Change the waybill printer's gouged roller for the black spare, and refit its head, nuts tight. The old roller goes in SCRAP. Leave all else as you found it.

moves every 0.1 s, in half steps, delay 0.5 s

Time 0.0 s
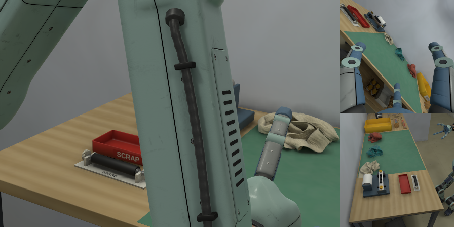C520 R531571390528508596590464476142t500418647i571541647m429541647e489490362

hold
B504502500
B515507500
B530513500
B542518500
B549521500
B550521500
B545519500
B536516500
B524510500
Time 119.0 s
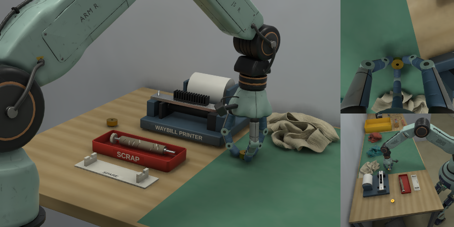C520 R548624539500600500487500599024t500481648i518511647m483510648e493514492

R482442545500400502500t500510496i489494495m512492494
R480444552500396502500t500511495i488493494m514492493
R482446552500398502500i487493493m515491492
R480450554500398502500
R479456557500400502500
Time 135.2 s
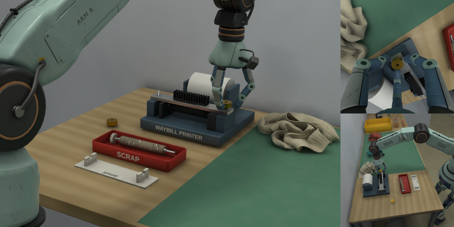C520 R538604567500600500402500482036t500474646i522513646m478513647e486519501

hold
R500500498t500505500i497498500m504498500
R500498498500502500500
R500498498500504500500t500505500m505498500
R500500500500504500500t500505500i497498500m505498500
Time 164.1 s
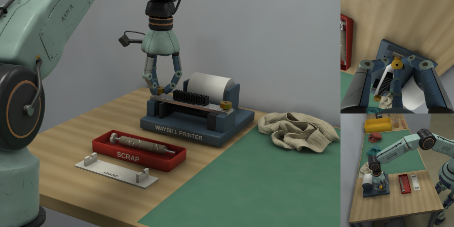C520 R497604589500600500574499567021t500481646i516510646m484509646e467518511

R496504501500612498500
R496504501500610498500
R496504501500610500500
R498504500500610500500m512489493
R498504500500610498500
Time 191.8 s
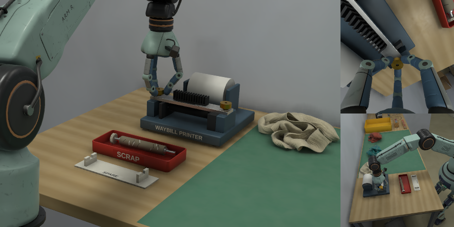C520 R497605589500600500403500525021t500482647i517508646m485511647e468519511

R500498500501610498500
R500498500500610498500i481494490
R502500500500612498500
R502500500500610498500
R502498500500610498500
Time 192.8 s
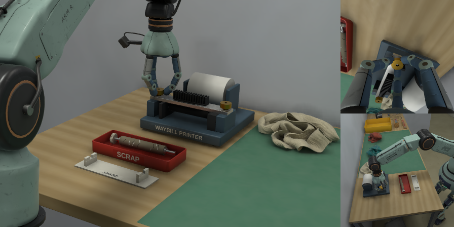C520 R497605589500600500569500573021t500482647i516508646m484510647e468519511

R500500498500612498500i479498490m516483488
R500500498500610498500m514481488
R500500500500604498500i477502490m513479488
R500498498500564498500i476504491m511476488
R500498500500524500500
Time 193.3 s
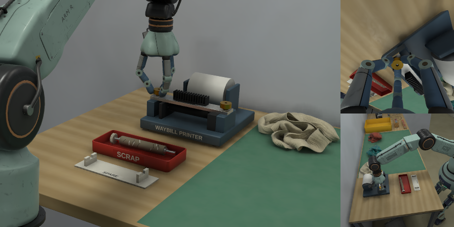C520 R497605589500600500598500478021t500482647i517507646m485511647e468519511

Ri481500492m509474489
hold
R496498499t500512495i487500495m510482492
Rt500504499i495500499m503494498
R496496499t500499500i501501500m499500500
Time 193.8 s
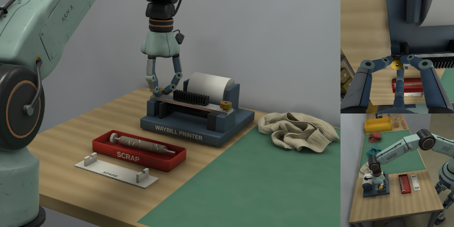C520 R497605589500600500543500410020t500481647i515508645m489515646e468519511

Rt500497500i502502500m497501500
R498494499t500495499i503503499m495502499
R498486499t500484499i514510500m482506500
R498474499501500498500t500482499i520513499m479505500
R497460495509500496500t500487499i515509500m483502500
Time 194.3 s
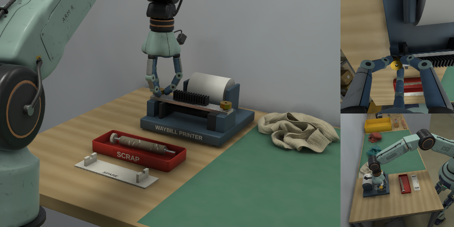C520 R497605589500600500542500409022t500480647i515507646m489516646e468519511

R495450487517498494500t500495500i507504500
R490452469523498492500i501500501m497499500
R484460450525500492500
R479468437526500490500
R477472431526500490500i499500500m500499500
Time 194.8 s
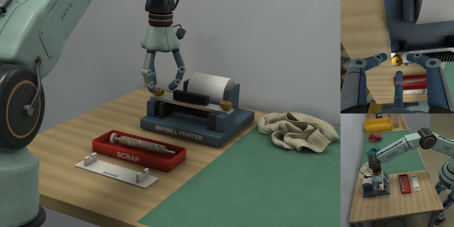C520 R497600589501600502542501409056t500463647i531518646m471521646e467517510

R477476431525500492500
R481480437521500493500
R484486452515500494500
R488490468509500496500
R494496485505500497500
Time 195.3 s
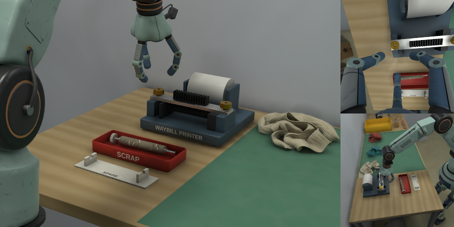C520 R493588576510596527543520412063t500461647i534520647m466520646e458490487

R499500496
hold
hold
hold
hold
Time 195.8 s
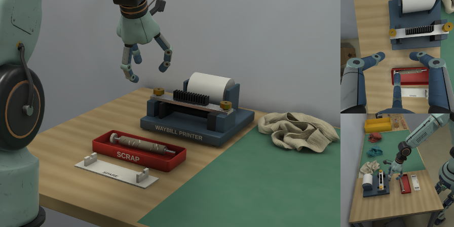C520 R489584565515591539544530415063t500461647i534520647m466520646e452482473

hold
hold
hold
hold
hold
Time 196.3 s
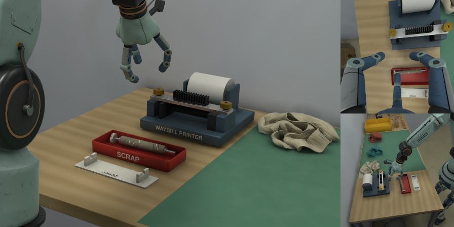C520 R489585565515590540544530415063t500461647i534520647m466520646e452481473

hold
hold
hold
hold
hold
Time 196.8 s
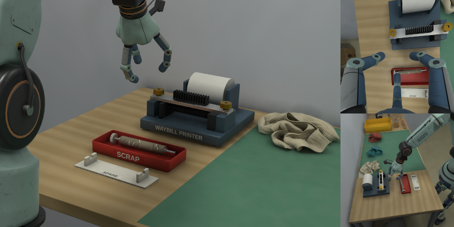C520 R489585565515590540544530415063t500461647i534520647m466520646e452481473

done
